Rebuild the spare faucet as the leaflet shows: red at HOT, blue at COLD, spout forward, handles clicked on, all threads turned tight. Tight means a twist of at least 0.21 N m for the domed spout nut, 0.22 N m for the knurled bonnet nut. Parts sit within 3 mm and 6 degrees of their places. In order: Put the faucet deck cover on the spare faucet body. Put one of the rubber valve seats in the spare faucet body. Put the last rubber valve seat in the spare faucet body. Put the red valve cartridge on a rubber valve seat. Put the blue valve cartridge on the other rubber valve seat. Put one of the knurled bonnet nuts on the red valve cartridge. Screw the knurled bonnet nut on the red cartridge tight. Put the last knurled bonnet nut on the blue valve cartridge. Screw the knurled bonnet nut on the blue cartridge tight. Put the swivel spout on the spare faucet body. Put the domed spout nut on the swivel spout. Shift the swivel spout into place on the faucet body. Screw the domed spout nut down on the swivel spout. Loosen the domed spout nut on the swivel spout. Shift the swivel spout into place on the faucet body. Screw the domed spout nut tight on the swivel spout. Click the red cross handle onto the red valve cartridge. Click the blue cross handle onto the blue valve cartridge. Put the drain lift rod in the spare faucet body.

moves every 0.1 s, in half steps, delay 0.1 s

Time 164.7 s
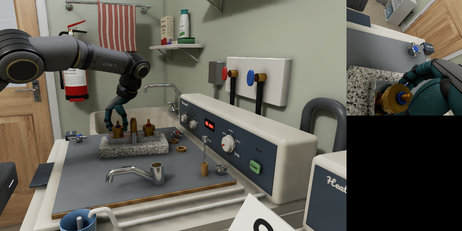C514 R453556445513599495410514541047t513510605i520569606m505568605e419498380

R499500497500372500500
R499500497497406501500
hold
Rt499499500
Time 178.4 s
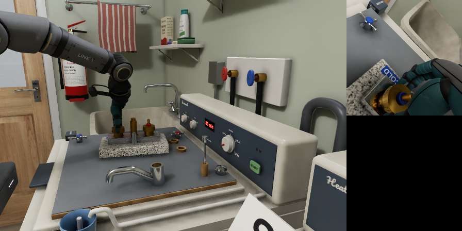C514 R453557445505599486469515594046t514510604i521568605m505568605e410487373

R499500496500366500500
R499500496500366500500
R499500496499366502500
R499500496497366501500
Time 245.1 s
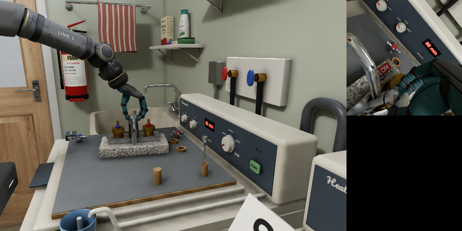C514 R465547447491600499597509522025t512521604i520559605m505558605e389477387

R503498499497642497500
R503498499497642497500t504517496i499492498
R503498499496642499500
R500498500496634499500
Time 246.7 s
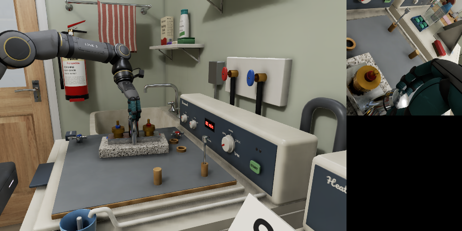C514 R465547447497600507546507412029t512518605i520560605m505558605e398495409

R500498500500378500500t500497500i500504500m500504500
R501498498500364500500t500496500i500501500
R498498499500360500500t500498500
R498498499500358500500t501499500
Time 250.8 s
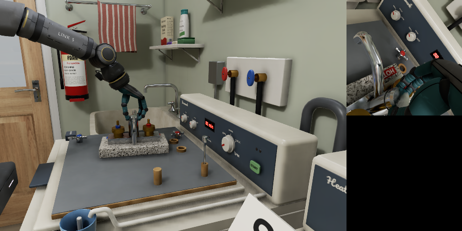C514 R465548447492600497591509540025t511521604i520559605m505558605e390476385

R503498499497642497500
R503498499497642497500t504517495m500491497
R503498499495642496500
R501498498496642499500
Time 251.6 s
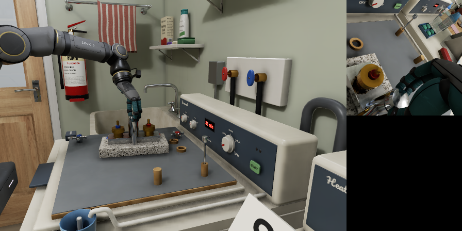C514 R465548447497600507548508413025t511520605i520557605m505557605e398493408

hold
hold
R503498499
R503498499499500502500
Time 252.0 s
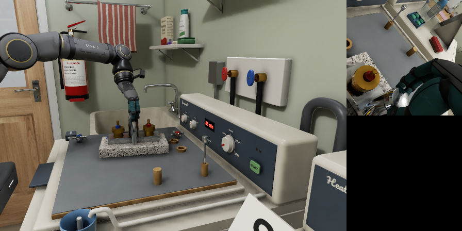C514 R465548447498600507539507408025t512520605i520558605m505558605e399496410

hold
hold
hold
R503498499500498500500t503514497i499494499m500494498
R503498499500494500500t501505499i500498499m500498499
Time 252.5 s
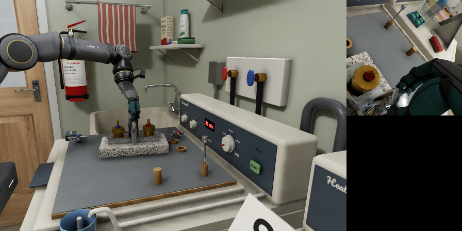C514 R465548447497600507539507408025t512520605i520558605m505558605e399497410

R503498499500486500500t500499500i500501500m500501500
R503498499500472500500t500499500i500501500m500501500
R503498499500440500500t500499500i500502500m500502500
R503498499500404500500t500498500i500503500m500503500
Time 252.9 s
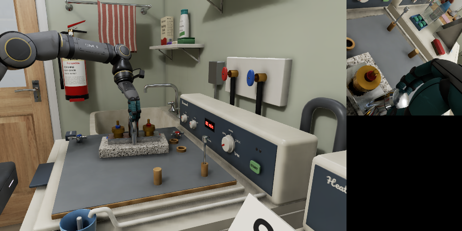C514 R465547447497600507544507411029t512518605i520559605m505559605e398495409

R501498498500378500500t500496500i500504500m500504500e457422425
R498498499498364499500i500502500
R498498499498360499500
R497498501500358500500
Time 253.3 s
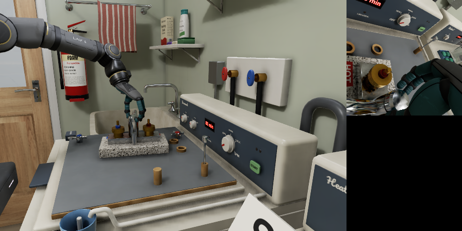C514 R466548447493600504585508449036t512515605i520563605m505563605e392484399

R497498501500358500500t501501500
R500498500503358499500
R501498498503360499500
R503496499503360497500
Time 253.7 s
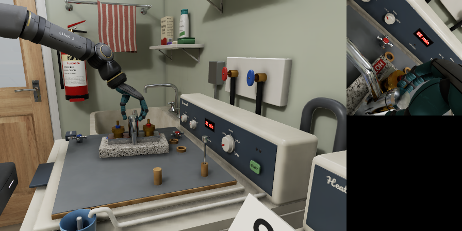C514 R465548447492600497597509523036t512515605i520563605m505563605e389477387

R504496499503360497500
R506494500504358499500
R504494501504358501500
R504494501506356502500
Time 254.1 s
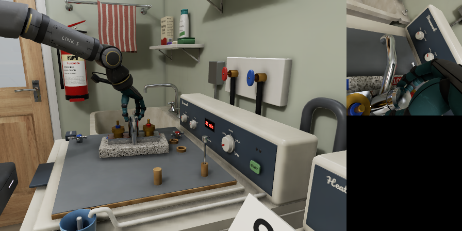C514 R465548447496600492554509583036t512515605i520563605m505563605e397479379

R502494501506356502500
R501496498506358502500
R501498496503358503500
R502500494501366503500
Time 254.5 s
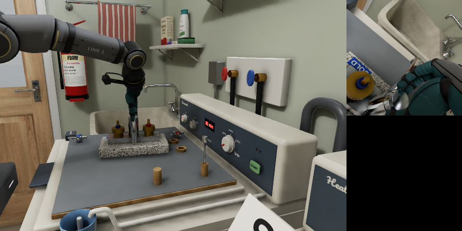C514 R465547447503600492480508598036t512515605i520563605m505563605e412490377

R502502494501402504500
R500504494499444504500
R498502495499476502500
hold
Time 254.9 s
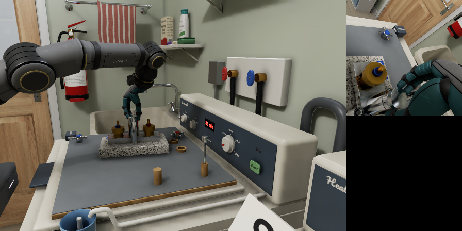C514 R466547447505600496429507570036t513515605i520563605m505563605e421505387

hold
hold
R501500498499502502500t500504500i500497500m500497500
R501500498500504500500t500506500i500495500m500495500
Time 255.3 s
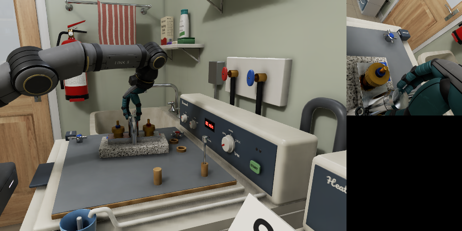C514 R465547447506600496426507567035t513515605i520563605m505563605e421506388

R501500498500506500500i500495500m500495500
R501498498500508500500t500506500i500495500m500495500
R501498498500514500500t501507498i500497499m500497499
R501498498500528500500t502520494i499491497m500491496
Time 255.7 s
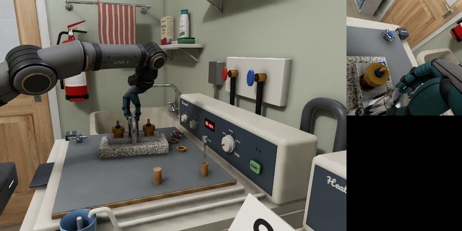C514 R465547447505600495428507570027t512519605i520559606m505559606e421506387

R500498500500564500500t503531487i498485495m499486493
R500498500500602500500t504534485i497483495m499484493
R500498500500632500500t503527490i498487497m499488496
R500498500500646500500t503524492i498489497m500490497
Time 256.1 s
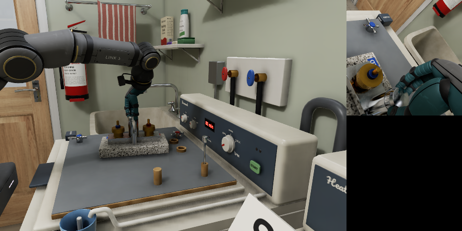C514 R465548447503600493458508590024t512521604i520558605m505558605e418498381

R501498498501652498500t503527489i498487496m500489495
R501498498501654498500t504531487i498486495m500487495
R501498496501652498500t506534485i498484495m500486494
R501498496503648499500
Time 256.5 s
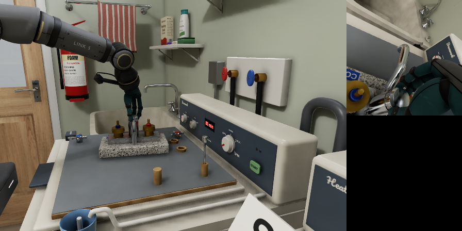C514 R465548447497600492538509592024t510521604i521557605m504558605e403482377

R503498499503644497500m500485494
R503496499501642496500i496484495
R503496499501644498500
R503496499499648497500
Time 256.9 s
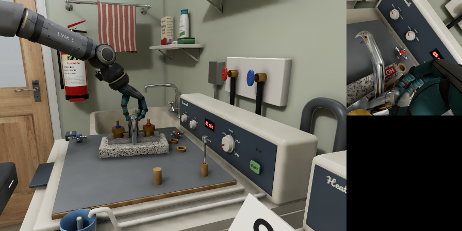C514 R465548447492600497592509538023t510522604i521558605m504558605e390477384

R503496497497642497500
R503496497497632497500t510532486
R502496494497618497500
R499496496499604497500t515532486
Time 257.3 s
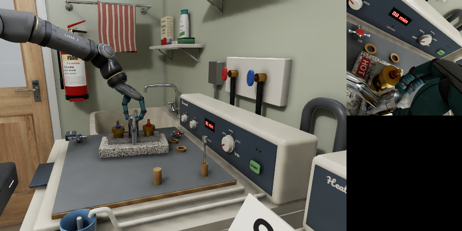C514 R465548447492600503594508465022t505523603i521557605m505557604e390480395

R500496500498594499500
R501496503498586499500t516532485i497483494m500488495
R501496503500580500500
R502496501500574500500t518532485
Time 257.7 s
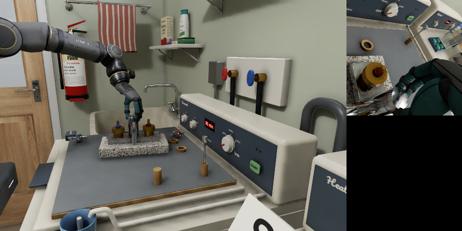C514 R465548446496600505564507424020t504524603i521557605m505555604e394488404

R505496504500556500500
R507496505500534500500t511528488i497485495
R509496505
hold
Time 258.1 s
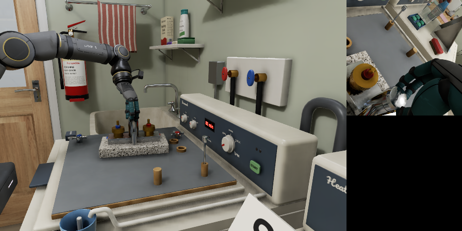C514 R464548446498600505540506409015t502528602i521557605m505553603e398495410

R507496505502502501500
hold
hold
Rt514518493i497488496m500493496
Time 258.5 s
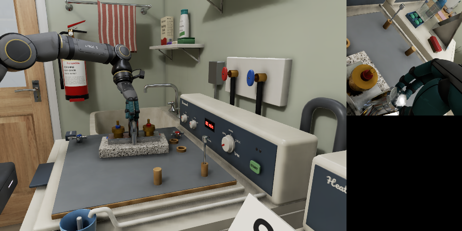C514 R464548446498600506538506408012t500531600i521557605m504553604e399496410

Rt511504500i498496499m501500499
Rt508489503i499504500m501508501
Rt507486503i499505500m501509501
Rt510485503i499505500m501509501
Rt513489502i500503500m500504501
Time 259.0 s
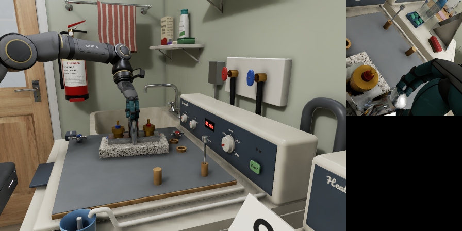C514 R465547447498600506538507408026t503522603i520561605m505560605e399497410

Rt509495501i500501500
Rt503500500
Rt499503500m500499500
hold
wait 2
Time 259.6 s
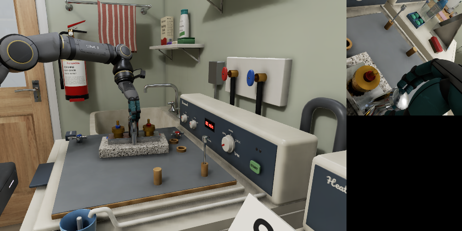C514 R465548447497600506539507408036t513515604i520564605m505563605e399497411

hold
R503500499t499503500i500496500m500496500
R503502499t499504500i500495500m500495500
Rt500504500i500495500m500495500
Rt500504500i500495500
Rt500499500i500497500m500500499
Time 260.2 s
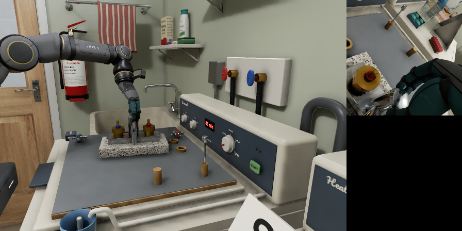C514 R465548447497600506539507408028t512518605i520559605m505559606e399497411

Rt501513497i499494499m500493498
Rt503528490i498488496m499486494
Rt503530489i498486495m499485494
R501498498500498500500t503525491i499488496m500487495
R501498498500486500500t503526491i499487496m500487495
R501498498502470501500
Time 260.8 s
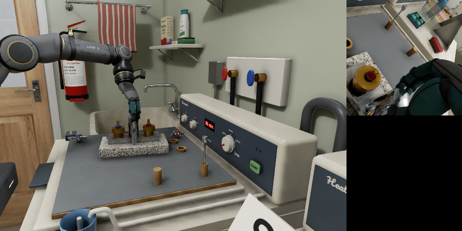C514 R465548447497600506539506408024t513521604i520557605m505558605e399497411

R501498498502458501500t502528489i498486496m500485495e482458472
R501498498502452501500t502532487i497484495m500484494
R501498498500448500500t501535484i497482494m500483493
R501498498500450500500t500536483i498481493
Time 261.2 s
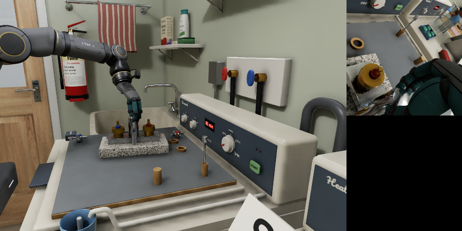C514 R465548447496600506558507419024t516521604i519557605m504557605e397492407

R503498499500464500500
R502498501500478500500t497535483
hold
hold
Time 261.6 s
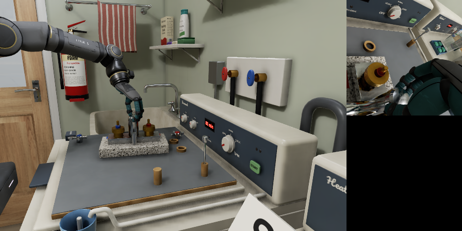C514 R465548447495600504572506431023t518521604i521557605m504556605e394487404

hold
Rt497535483m500483492
hold
Rt498527490i498486496m500487495
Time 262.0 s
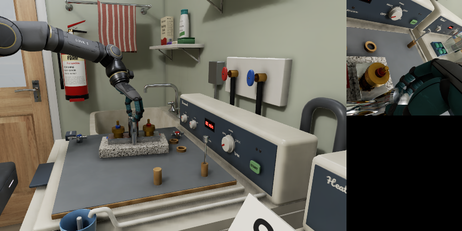C514 R465548447495600504573506431023t516522604i521557605m504557605e394487404

Rt499510498i499495499m501495499
Rt501500500i500501500m501500500
R501500498t501499500i500501500m500501500
Rt501499500i500502500m500502500
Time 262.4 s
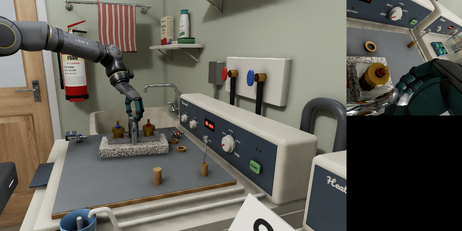C514 R465548447495600504573506432027t516520605i521559605m505558606e394487404

Rt500498500i500502500m500502500
Rt499494500i500505500m500505500
Rt498495500
Rt497498500i499502500m501502500
Rt497500500
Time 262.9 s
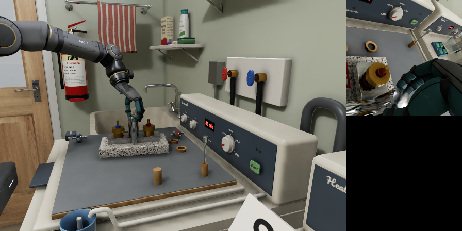C514 R465548447495600504573507432036t516515605i521563605m504563606e394487404

hold
hold
R501498498500504500500
R501498498500516500500
R501498498500530500500
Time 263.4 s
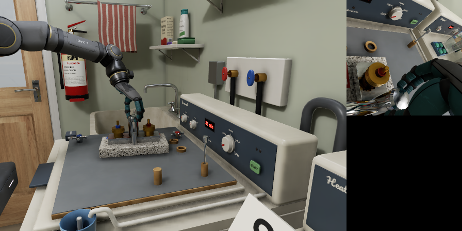C514 R465548447495600504572507431036t513515605i520564605m505563606e394487404

R501500498500542500500
R501500498502548501500
R501500498500550500500
R501500498500548500500
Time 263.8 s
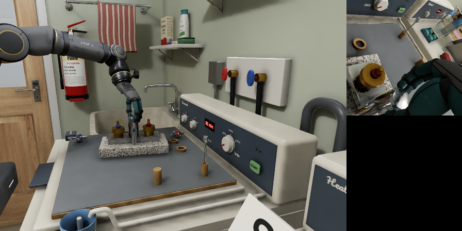C514 R465548447496600506555507417036t513515605i520564605m505563606e396491407

R501500498500536500500
hold
hold
hold
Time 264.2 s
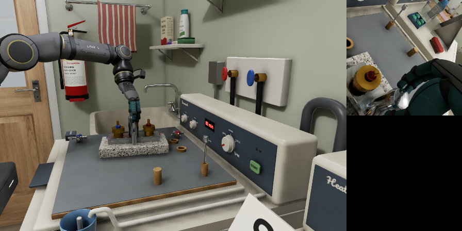C514 R465548447497600506539507408036t513515605i520564605m505563606e399497410

hold
R501498498
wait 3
R501496496
hold
hold
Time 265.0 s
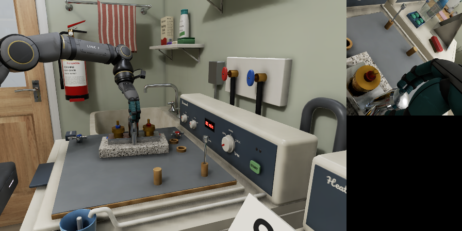C514 R465548447497600506538507408036t513515605i520564605m505563606e400497410

hold
R503500499
hold
hold
R501498498500498500500t499506500i500495500m500494500
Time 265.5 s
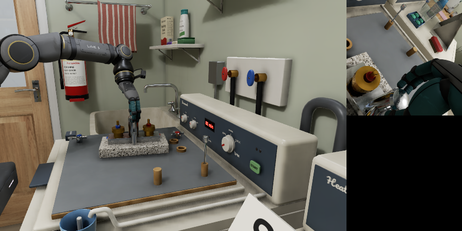C514 R465548447497600506538507408036t513515605i520564605m505563606e400497410

R501496498500496500500
R501496498500494500500i500495500m500494500
R501498498500492500500t500500499i500495500m500499500
R501498498500486500500i500495500m500499499
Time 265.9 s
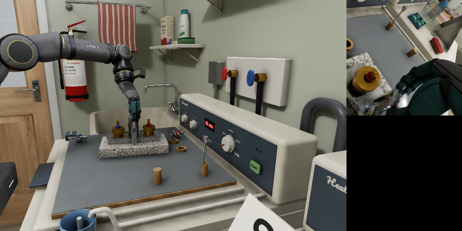C514 R466547447497600506540507409028t513518605i520559606m505559606e399497410

R501498498500478500500t500506499i500498500m500496499
R500498500500462500500t501513498i499497499m500494498
R500498500500446500500t501515497i499496498m500493497
R501498498502420501500i499495498
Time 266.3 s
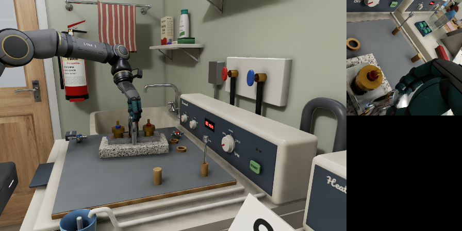C514 R465547447496600506553507415026t514519604i520558606m505558606e398494409

R503498499502396501500t499513497i499494498m500492497
R501498498500376500500t497514497i499494499m500491498
R499498497500368500500t496516496i499493499
R499498497500364500500t494517496m500491498
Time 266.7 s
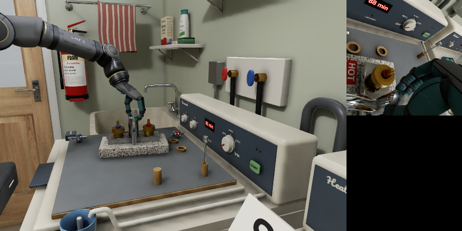C514 R466548447493600503589507456024t517520605i520556605m505557605e392484400

R499498497500362500500t494517495m500491497
R499498496500362500500t494516495
R499498496503362499500
R500498494503364499500
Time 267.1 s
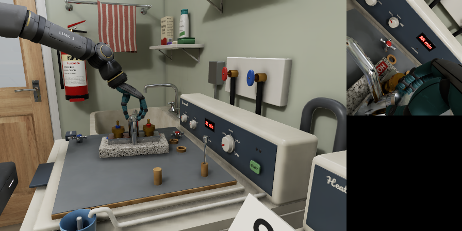C514 R465548448492600497595508529024t515521605i520556605m505558606e389477389

R503498492503370499500
R505496493503406499500
R507496494504444499500
hold
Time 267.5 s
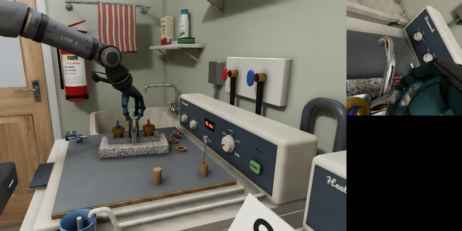C514 R465547447496600493560507580024t514521605i520556605m505558606e394477380

R506498496502492501500
hold
Rt495516495i500495498
Rt496512497i500496499m500492498
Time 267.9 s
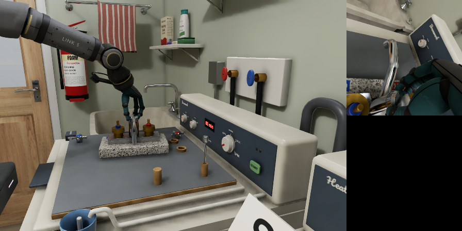C514 R465547447497600494555506584024t514520605i520556605m505558606e396478379

Rt499504499i500499500m500497499
Rt500499500i499501500m500501500
R507498494t500499500i499501500
Rt500499500i499502500m500502500
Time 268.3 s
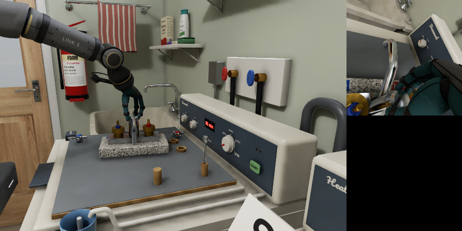C514 R465547447497600494555506584027t514518605i520557605m505559606e396478379

Rt500498500i500502500m500503500
Rt499495500i500506500m500506500
Rt499491500i500511500m500508500
Rt499493500i500509500
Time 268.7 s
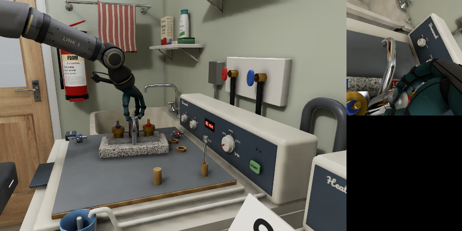C514 R465547447497600494555507583036t514515605i520562605m505564606e396478379

Ri500504500
Rt499499500
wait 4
R501498498506500496500
R501500498511500493500
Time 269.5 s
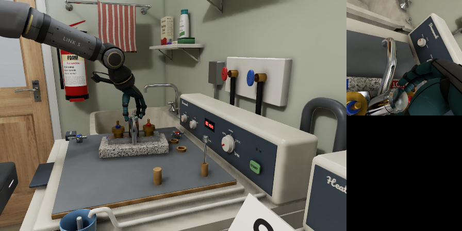C514 R465547447497600494555507583047t513510605i520569605m505569606e396478379

R499506496511500493500
R501514496
R501520498
R501522498
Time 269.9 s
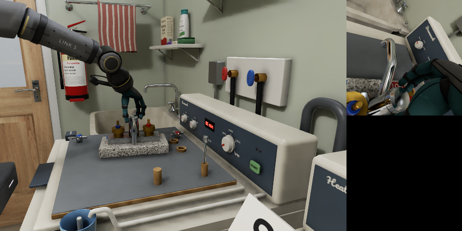C514 R465548447500600499555501584047t513510605i520569605m505569606e395477377

R501516498
hold
hold
hold
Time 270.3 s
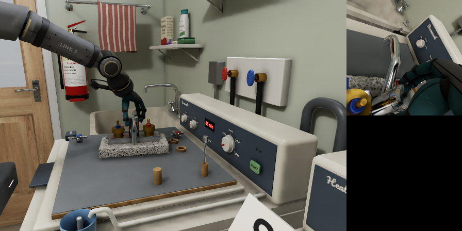C514 R465551447500600500555500584047t513510605i520569605m505569606e396478377

hold
R500500500
Rt500503500i500497500m500497500
Rt500505500i500495500m500494500
Ri500495500
Rt500505500i500495500m500494500
Rt500504500i500495500m500494500
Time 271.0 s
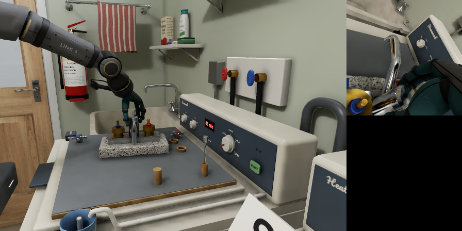C514 R465551447500600500555500584039t513513605i520564606m505564606e396478377

Rt500505500i500494500m500494500
Rt500505500i500494500m500494500
Rt500501500i500494500m500499500
Rt500507498i500497499m500496498
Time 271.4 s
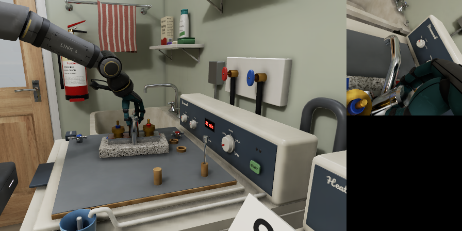C514 R465551447500600500555500584029t513517605i520558606m505559606e396478377

Rt501513497i499495498m500493497
R501500498500498500500
R501498498500490500500
R501498498500484500500
R501498498500484500500
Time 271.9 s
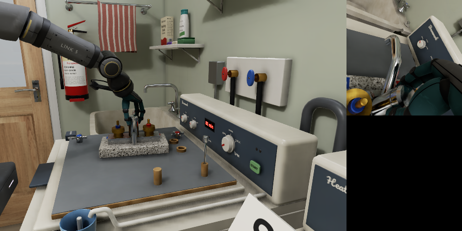C514 R465551447500600499553501585028t513518605i520558605m505558606e396478377

hold
hold
hold
hold
